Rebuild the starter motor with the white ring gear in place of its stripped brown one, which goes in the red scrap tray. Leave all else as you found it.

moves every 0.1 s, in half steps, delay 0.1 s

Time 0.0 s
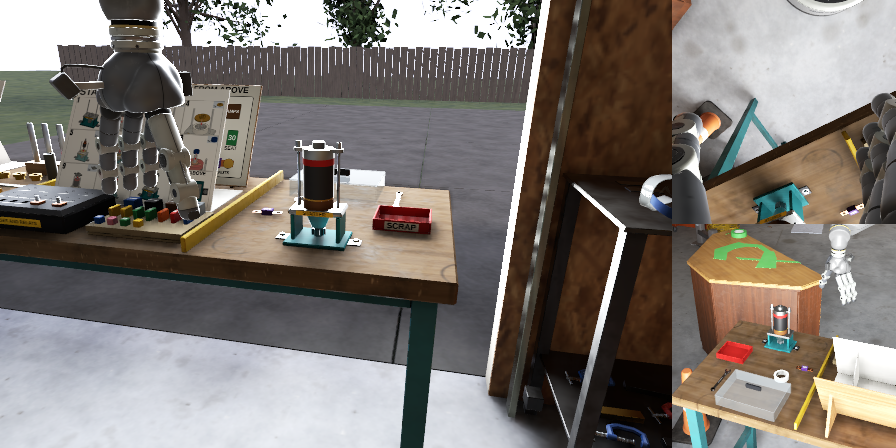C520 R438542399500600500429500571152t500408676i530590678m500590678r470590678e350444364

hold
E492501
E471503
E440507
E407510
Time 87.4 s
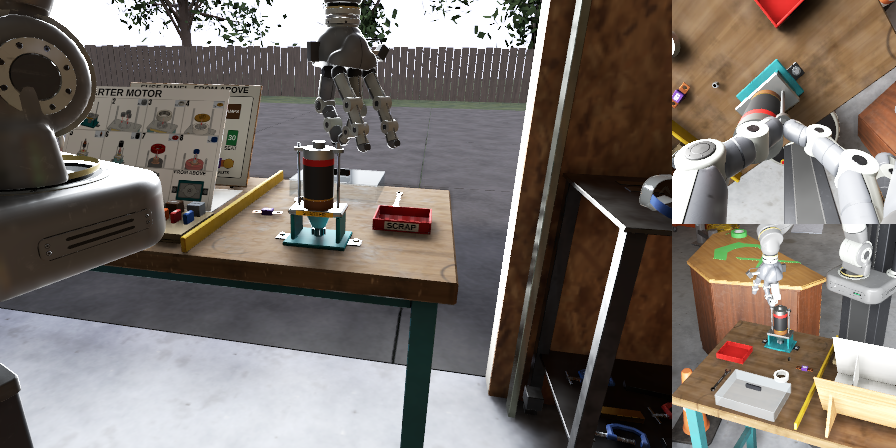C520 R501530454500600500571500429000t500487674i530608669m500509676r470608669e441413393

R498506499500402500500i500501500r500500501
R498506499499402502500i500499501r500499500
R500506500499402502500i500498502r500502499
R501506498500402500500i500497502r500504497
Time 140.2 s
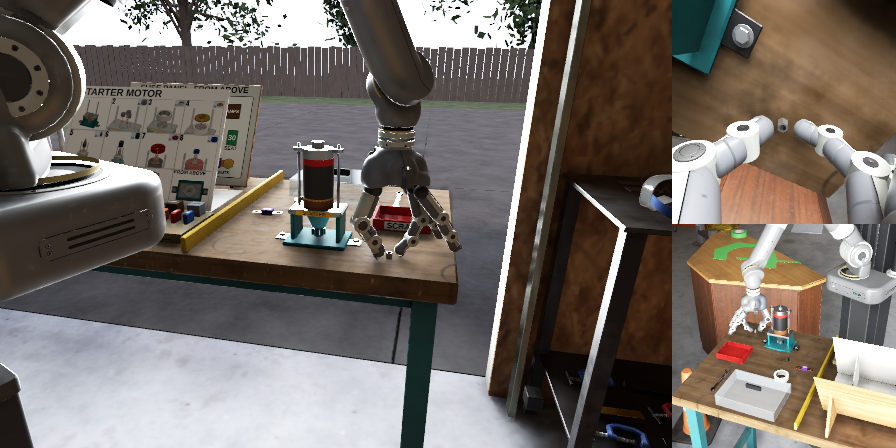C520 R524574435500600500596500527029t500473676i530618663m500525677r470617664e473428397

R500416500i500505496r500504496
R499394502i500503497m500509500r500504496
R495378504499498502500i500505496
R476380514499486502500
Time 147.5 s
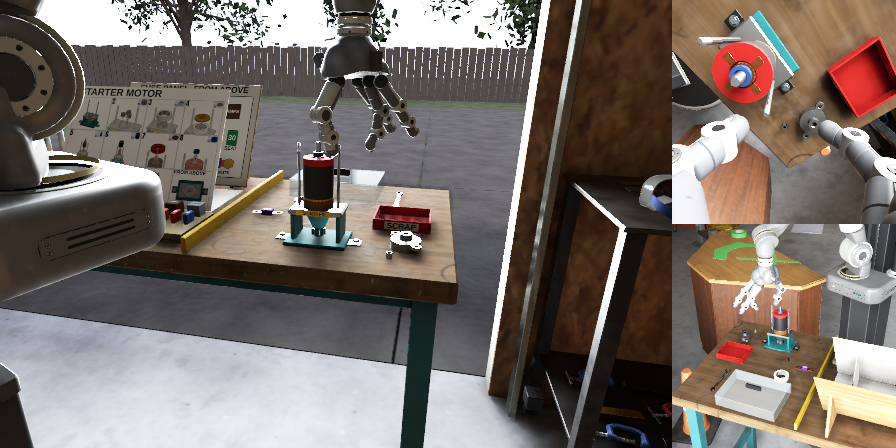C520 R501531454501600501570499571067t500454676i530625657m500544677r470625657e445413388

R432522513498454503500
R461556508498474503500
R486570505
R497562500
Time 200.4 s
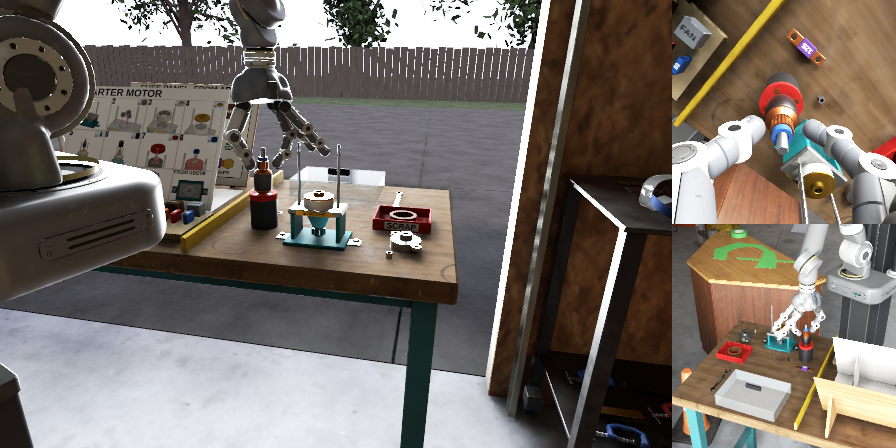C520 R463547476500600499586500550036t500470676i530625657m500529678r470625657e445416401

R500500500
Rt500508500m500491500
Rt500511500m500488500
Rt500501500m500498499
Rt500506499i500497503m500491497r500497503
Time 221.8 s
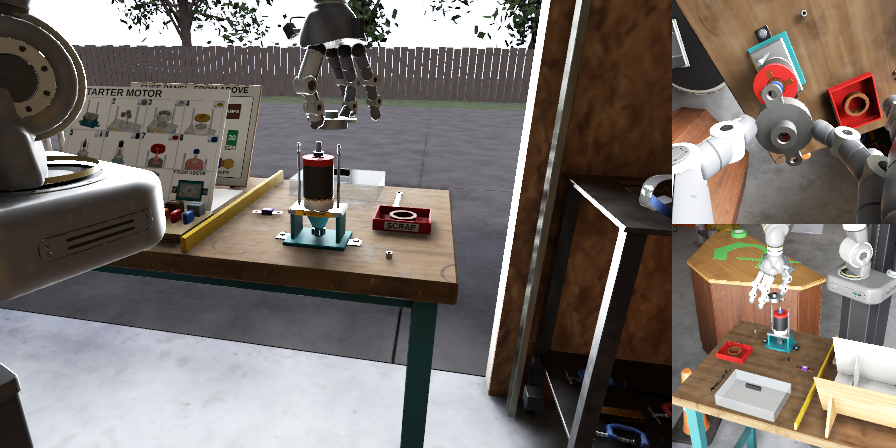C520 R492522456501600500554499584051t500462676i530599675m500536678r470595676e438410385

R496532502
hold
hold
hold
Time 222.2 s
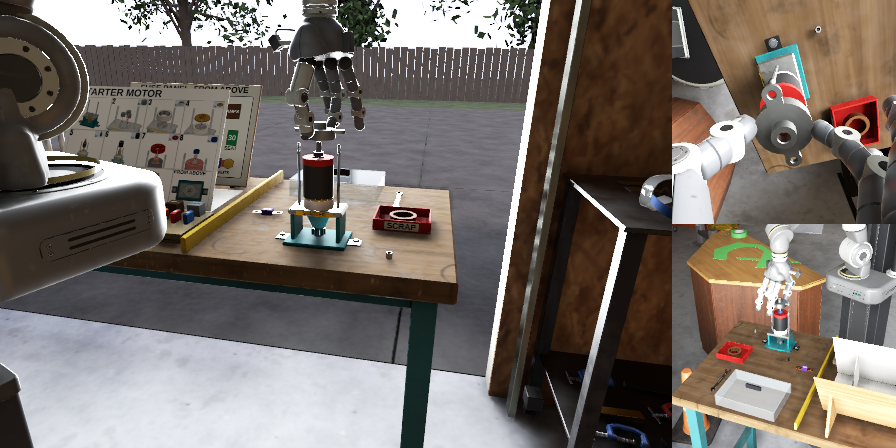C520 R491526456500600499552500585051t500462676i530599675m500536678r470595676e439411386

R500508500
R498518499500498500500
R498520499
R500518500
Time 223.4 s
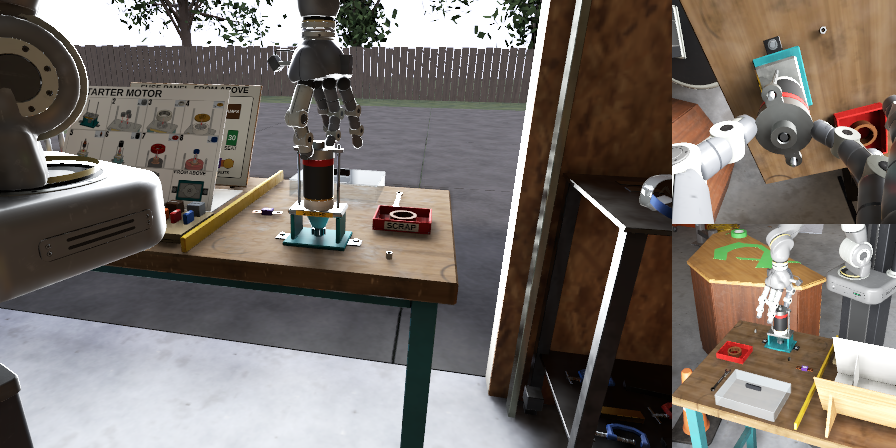C520 R491535456500600500552500586051t500462676i530599675m500536678r470595676e443412389

Rt500509498i500499500m500485497
Rt500501502i500503498m500494501r500504498
Rt500480506i500513492m500517505r500514493
Rt500458504i500520487m500541504r500520489
Rt500452498i500522485m500548499r500521486
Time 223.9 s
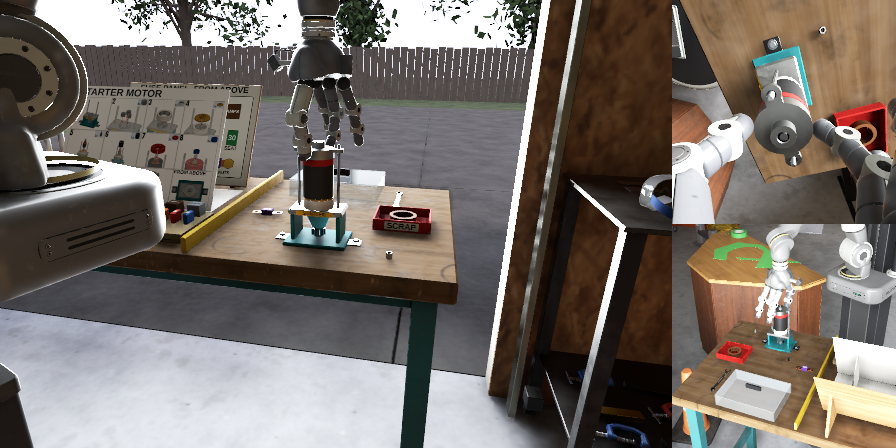C520 R491535456500600500552500586085t500445682i530610668m500553683r470608670e443412389

Rr500516489
Rt500480495m500519495r500511491
hold
Rt500498499i500501499
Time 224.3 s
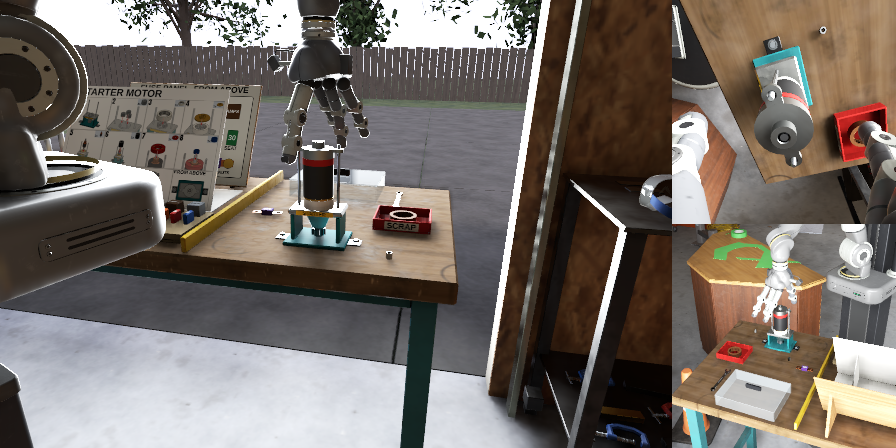C520 R491535456500600500552500586152t500410677i530624658m500589679r470624658e443412389

Rt500502499m500497499
R500494500t500510499m500489500
R500488500t500510499m500489500
R500482500t500510499m500489500
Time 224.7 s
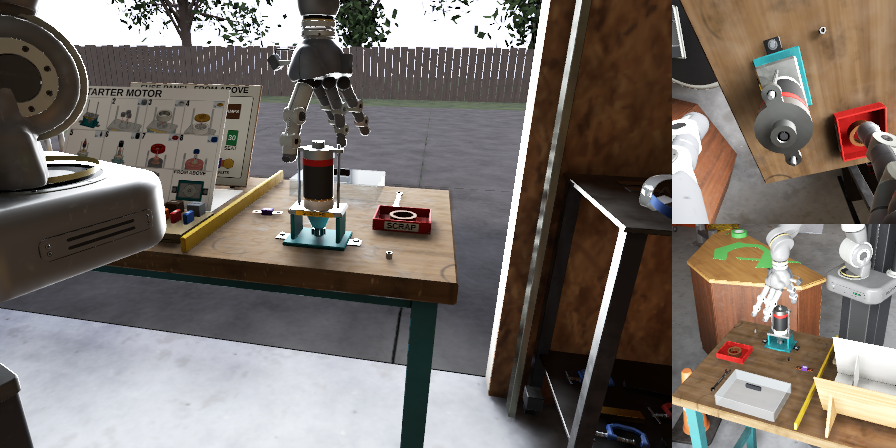C520 R491534456500600500552500586138t500418677i530624657m500580679r470625657e442412388

R500480500t500508499m500489499
R499476502500502500500t500507500m500489500
R496472505500504500500t500506500m500489500
R491476518500508500500t500506500m500488500
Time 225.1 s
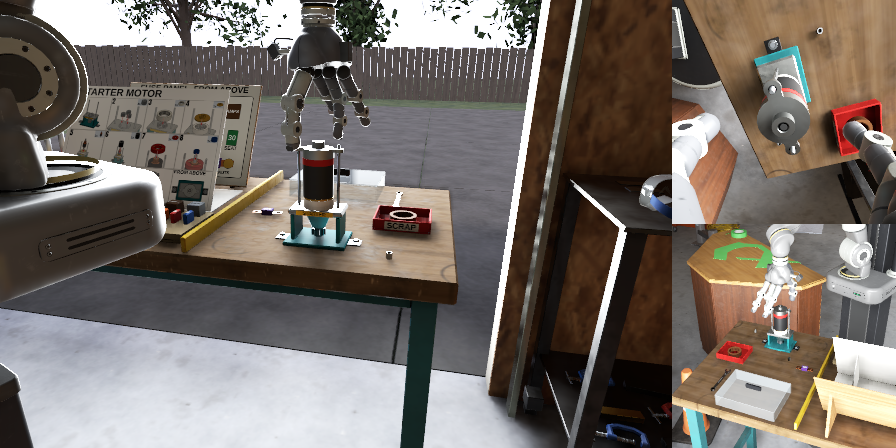C520 R491528457500600500554500584114t500427676i530624657m500565678r470625657e440411387

R487484530500516500500t500507500m500489500
R482504539500520500500t500508500m500489500
R479522544500522500500t500509500m500488500
R477530546500524500500t500509499m500488496
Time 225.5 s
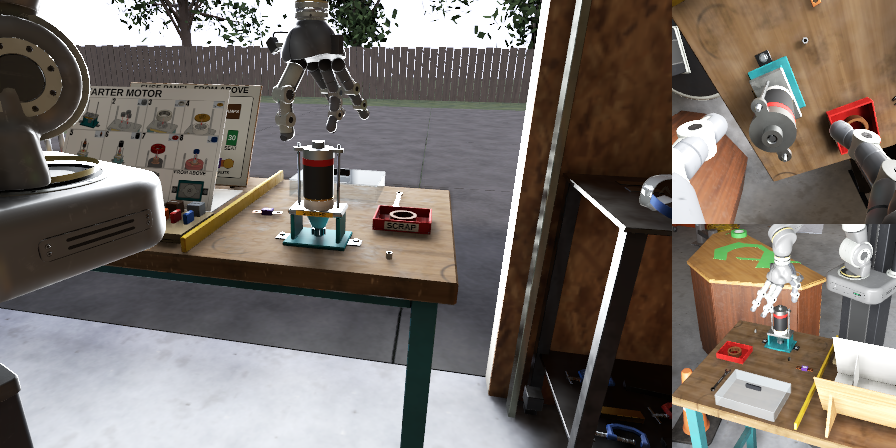C520 R487529465500600500565500576094t500435676i530624657m500552678r470625657e441412391

R477532546502526501500t500509500m500488491e525512530
R477534546502524501500t500509500m500487484e525514530
R480536542501522498500t500509500m500488486
R479538540501520498500t500509499m500490491
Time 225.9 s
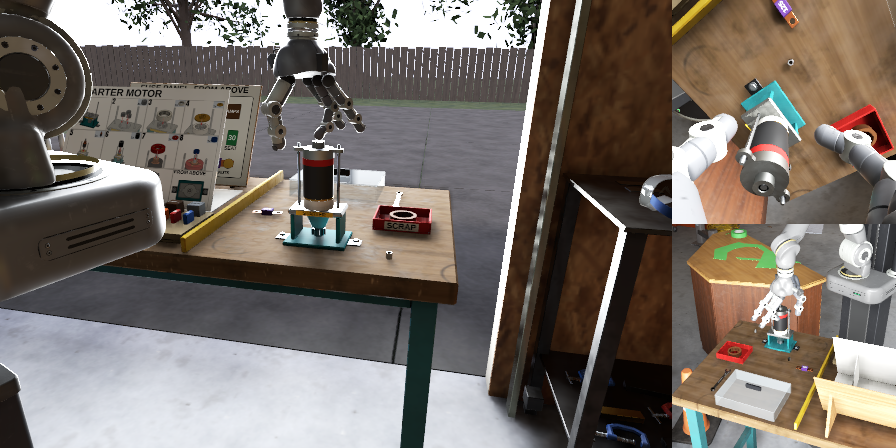C520 R482537476500600499579500561064t500446676i530624657m500533662r470625657e446416398

R481540534500518500500t500511493m500490497
R488542526502514501500t500512488m500489499
R491542518503510500500t500512485m500495500
R494544511501506498500t500512488m500495500
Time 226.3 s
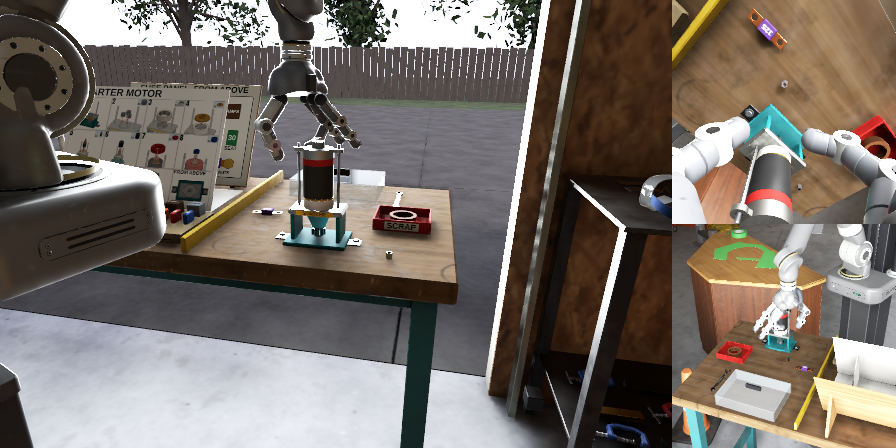C520 R479547481500600500585500553038t500462663i530624657m500523660r470625657e450420406

R495544506t500510492
R499546502t500507497
R500546500t500506500
R500544500t500505501
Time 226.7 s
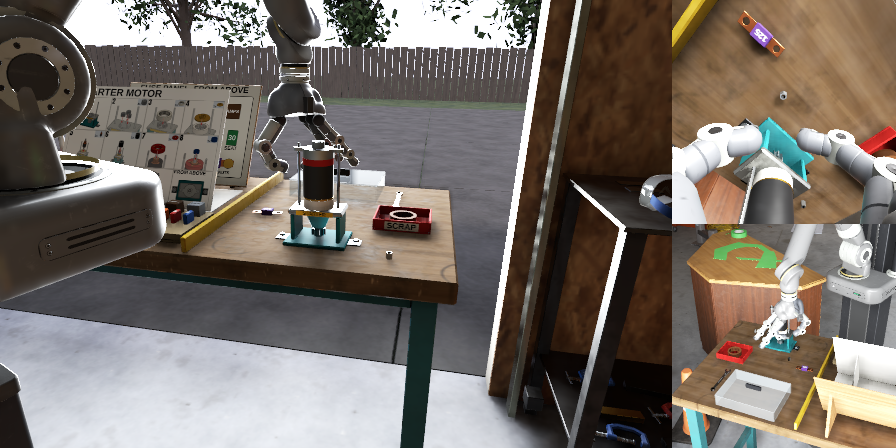C520 R479556482500600499585500553028t500470657i530624657m500521660r470625657e453423411

R500544500t500506501
R500546500t500505500
R500546500t500501499m500498499
R500540500t500501499i500497502m500495498r500497503
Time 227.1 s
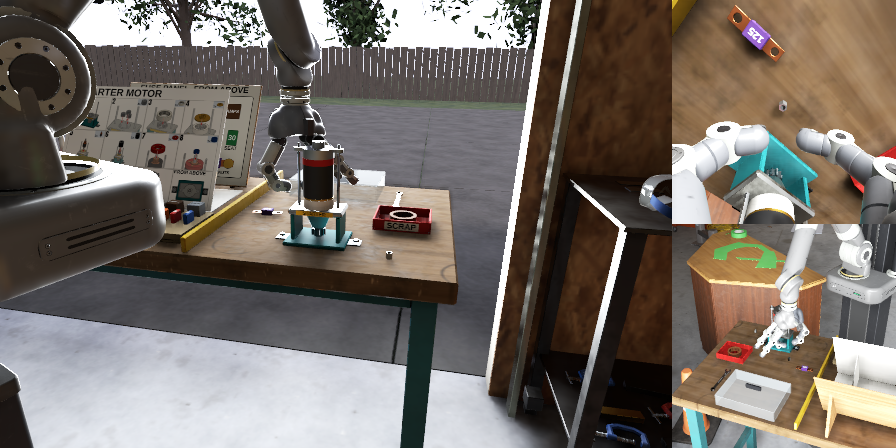C520 R479566482500600499585500553022t500475658i530624657m500521660r470625657e456427416

R498534499i500501500m500499500r500499500
R500526500t500502499i500498502m500497499r500497502
R501520498500502500500t500502500i500502498m500503501r500501499
R501510498i500501499r500503497
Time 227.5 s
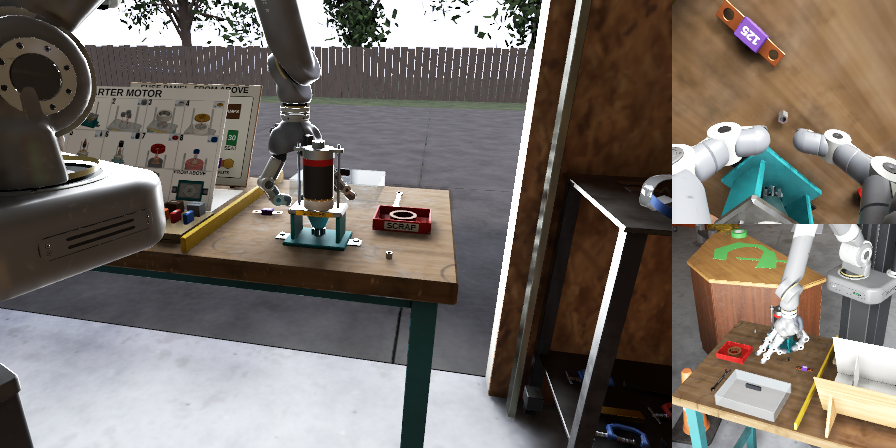C520 R479572482500600499585500552018t500476657i530623658m500518659r470619662e458430419

Rt500501501r500503497
Rr500505496
Rr500503497
R500502500
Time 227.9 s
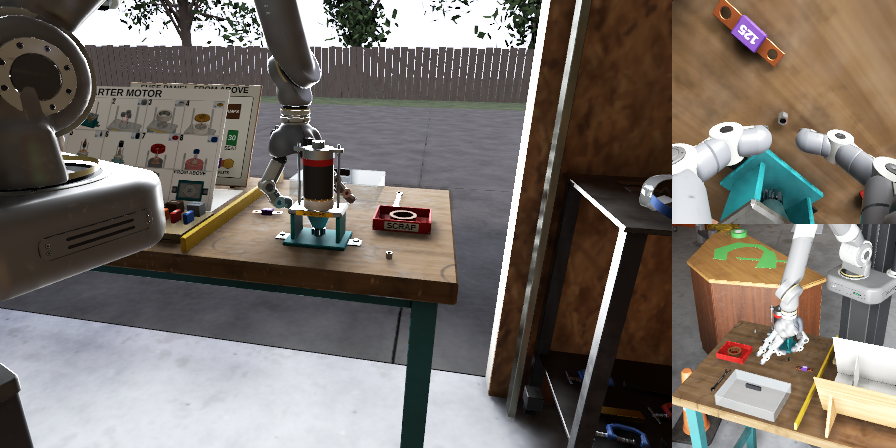C520 R479573482500600500585500552020t500477658i530624657m500521660r470620661e458430419

R500516503r500505496
R500532503r500505496
R502534501
R500524500r500504496
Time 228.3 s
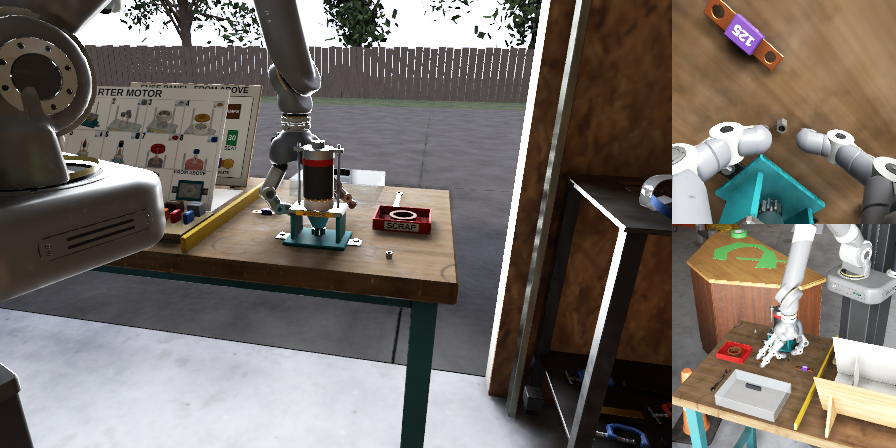C520 R479578482500600499585501552020t500477658i530624657m500521660r470623659e459433422

R498516499r500502498
R500512500
R500508500
hold
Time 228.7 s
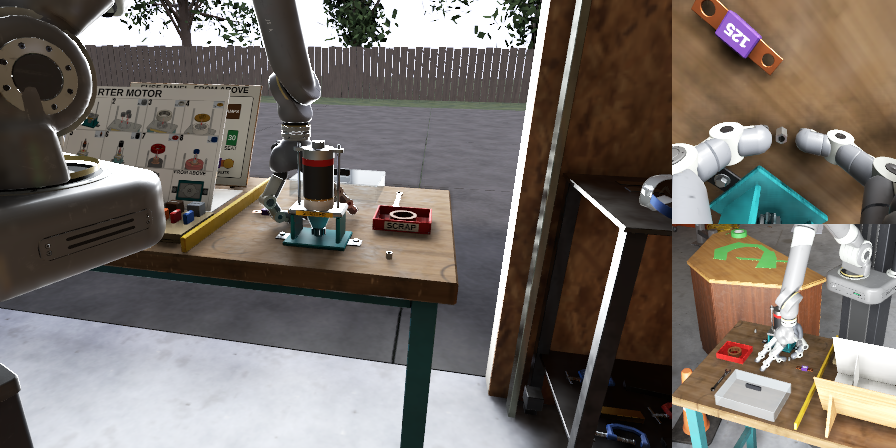C520 R479581482500600499585500552020t500477658i530624657m500521660r470624657e460435423

hold
Rt500504500m500496500
Rt500505500m500495500
Rt500505500
Rt500504500m500495500
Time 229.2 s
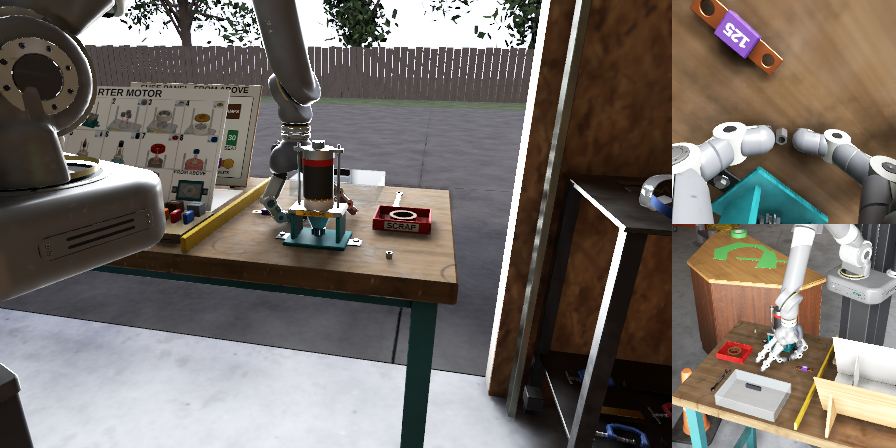C520 R479581482500600499585500552012t500481658i530624657m500516660r470624657e460435423

Rt500503500m500495500
Rt500503500m500495500
Rt500499500m500499500
Rt500501498i500498502m500498498r500498502
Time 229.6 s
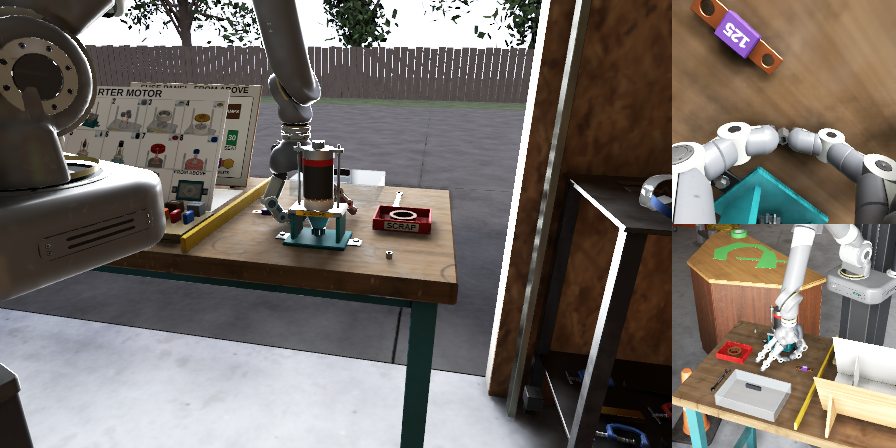C520 R479581482500600500585500552007t500483659i530624657m500513660r470624657e460435423

Rt500502498i500494505m500496497r500493506
Ri500493506
R500498500t500503499i500492506r500492506
R500486500i500492506m500496499r500492506
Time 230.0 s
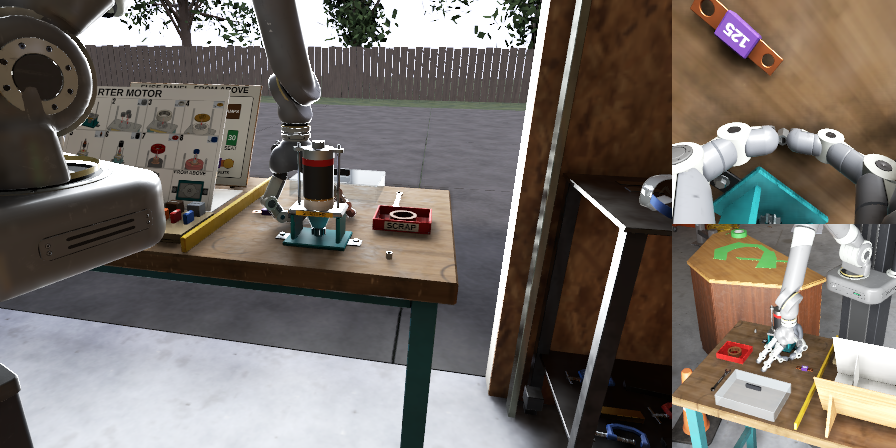C520 R479581482500600499585500552006t500483658i530616664m500512659r470616664e460435423

R500468500i500492506r500492506
R500444500i500492505r500492505e492472468
R500422500i500492505r500493504
R501402496500498500500i500492505r500494503
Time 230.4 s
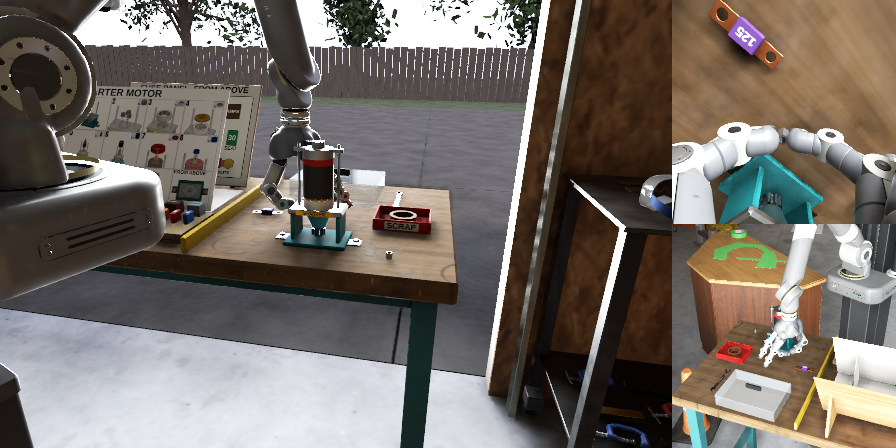C520 R479569482500600500585500552006t500483658i530608669m500512660r470607670e457429417

R501386493500492500500t500503498i500493504r500494504
R505384474500478500500
R508390453499464502500m500495498r500496502
R510398435499452502500
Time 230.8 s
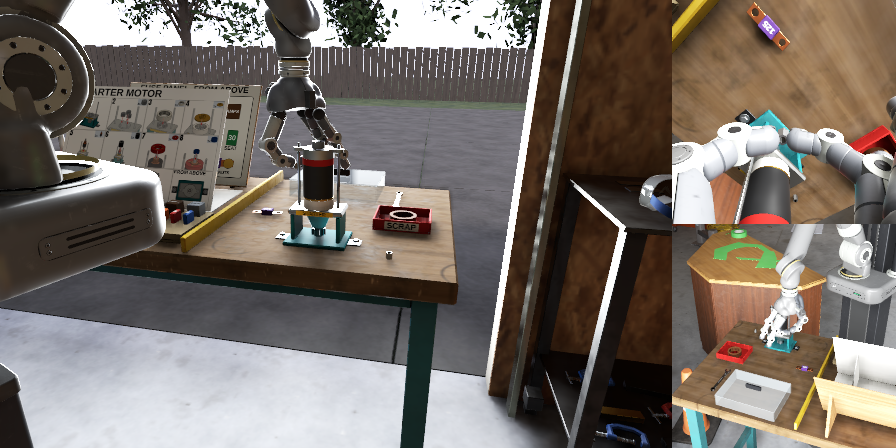C520 R480544476501600501576499565005t500483658i530601673m500512660r470602673e448418401

R511406427499444502500
R511418427497444500500
R511440433496448502500
R507486458496466502500
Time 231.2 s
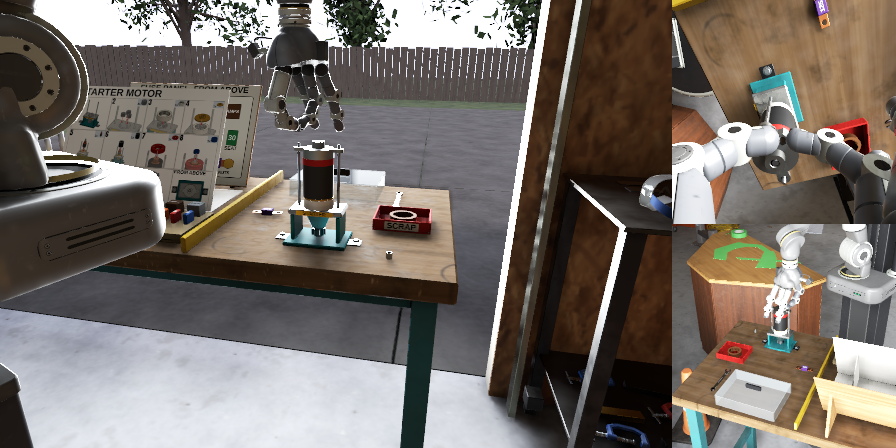C520 R482526459501600501541499591005t500483658i530601673m500512660r470600674e437410386

R505526481497486500500
R502528494499496502500
hold
hold
